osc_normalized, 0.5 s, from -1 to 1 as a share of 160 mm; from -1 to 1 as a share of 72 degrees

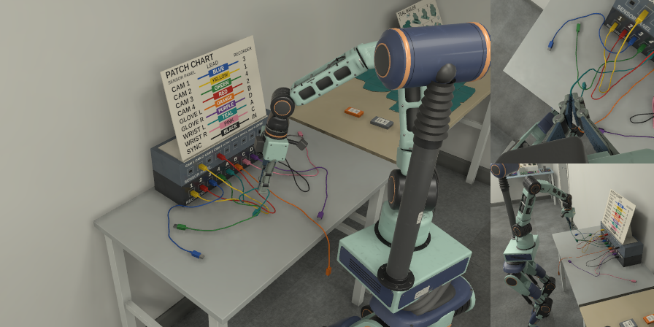R 376 228 204, 6 16 -98, 93 -38 0, 3. Base. Camera -663 936 1149, 70 -44 -57, -53 -85 0

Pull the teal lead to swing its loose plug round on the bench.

[0.316, 0.176, 0.034, 0.000, 0.000, 0.000, 1.00, 0.000, 0.000, 0.000]
